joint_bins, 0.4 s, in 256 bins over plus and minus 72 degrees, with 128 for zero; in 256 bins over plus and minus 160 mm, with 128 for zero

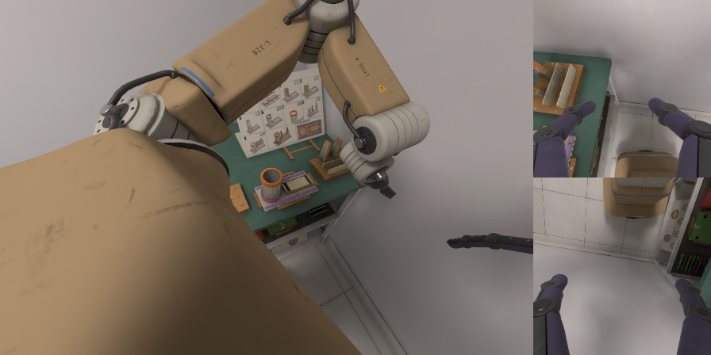R joints 125 3 -111 86 -74 35 82, 399 -94 267, 0 0 -100, 0 100 0, 126, tips 0 -74 146, 0 74 147. L joints 112 14 -122 117 -66 -32 -78, 477 173 170, 64 3 -77, 3 -100 -1, 63, tips 0 40 146, 0 -40 147. Torso joints 523. Base. Head 59 52. Camera 59 65 586, 31 53 -79, 86 -51 0

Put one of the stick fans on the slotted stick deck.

128 128 128 128 128 128 128 255 128 128 128 128 128 128 131 154 126 120 142 144 87 84 128 122 128 128 133 128 128 128 128 128 128 128
